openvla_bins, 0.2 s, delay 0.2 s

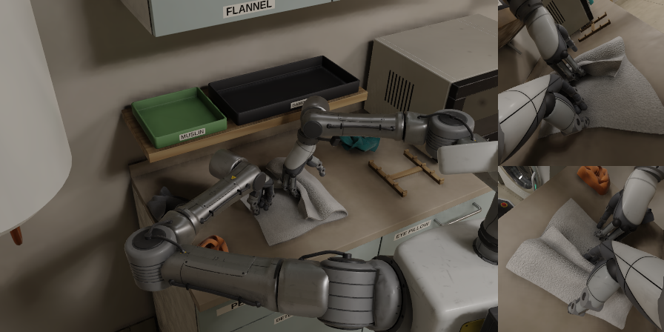R 178 51 1504, 39 61 69, -82 57 -4, 82, tips 11 2 134, 25 100 135, 7 100 135, -11 100 132. L 33 120 1458, 1 79 61, -66 46 -59, 14, tips 16 -36 133, 24 -66 134, 7 -67 135, -11 -69 131. Base. Camera 996, -1 -80 -61

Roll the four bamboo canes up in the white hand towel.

128 128 128 128 128 128 201 128 128 128 128 128 128 128 128 128 128 128 128 125 128 127 128 128 128 57 127 129 128 129 127 128 128 127 128 128 128 128 128 128 128
